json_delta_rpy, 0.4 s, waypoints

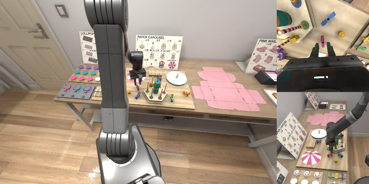R 440 -247 93, 0 0 -100, 8 100 0, 27. Camera -98 -30 685, 59 -24 -77, -38 -92 0

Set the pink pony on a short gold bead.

{"arm": {"position": {"x": -0.2, "y": -0.8, "z": -35.8}, "rotation": {"roll": 0.0, "pitch": 0.0, "yaw": 0.1}}}
